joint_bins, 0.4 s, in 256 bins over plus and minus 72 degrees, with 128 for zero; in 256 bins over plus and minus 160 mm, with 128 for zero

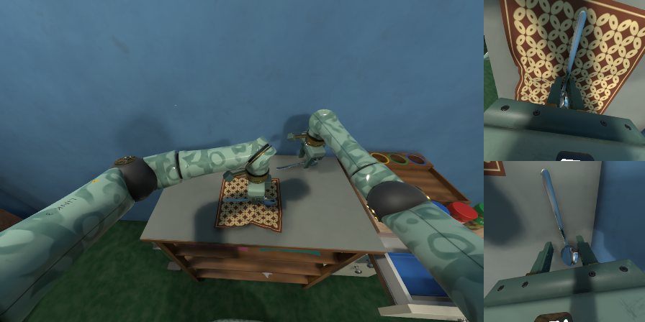R joints 71 14 -38 49 71 -109 -49, 680 -234 178, 17 0 -99, 97 18 16, 45. L joints 81 5 -85 79 -143 108 127, 490 -25 166, -2 0 -100, 100 -3 -2, 13. Torso joints 273. Base. Camera 175 4 653, 72 4 -70, 5 -100 0

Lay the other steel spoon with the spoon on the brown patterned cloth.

128 128 128 128 128 128 128 105 134 139 130 144 131 135 129 43 128 128 128 128
